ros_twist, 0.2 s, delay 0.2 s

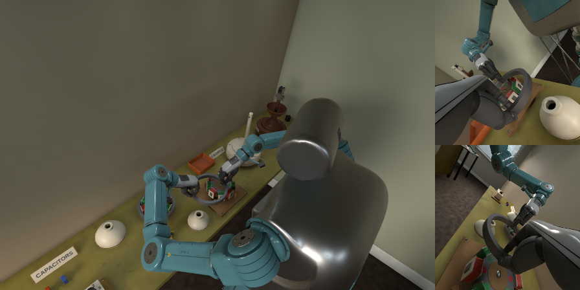R 415 -101 873, 7 20 -98, 31 93 21, 0, tips 15 38 124, 16 58 125, 6 44 63. L 465 49 873, -6 -20 -98, 31 93 -21, 0, tips 16 -38 124, 16 -58 125, 7 -45 63. Base. Camera -12 508 1733, 47 -59 -65, -73 -68 8

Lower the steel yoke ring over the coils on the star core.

right_twist: {linear: {x: 0.000, y: 0.000, z: 0.000}, angular: {x: 0.00, y: 0.00, z: 0.00}}
right_gripper: {position: 0.000}
right_thumb: {thumb_x: 0.000, thumb_y: 0.000, thumb_z: 0.000}
right_index: {index_x: 0.000, index_y: 0.000, index_z: 0.000}
right_middle: {middle_x: 0.000, middle_y: 0.000, middle_z: 0.000}
left_twist: {linear: {x: 0.000, y: 0.000, z: 0.000}, angular: {x: 0.00, y: 0.00, z: 0.00}}
left_gripper: {position: 0.000}
left_thumb: {thumb_x: 0.000, thumb_y: 0.000, thumb_z: 0.000}
left_index: {index_x: 0.000, index_y: 0.000, index_z: 0.000}
left_middle: {middle_x: 0.000, middle_y: 0.000, middle_z: 0.000}
cmd_vel: {linear: {x: 0.025, y: -0.111}, angular: {z: -0.01}}
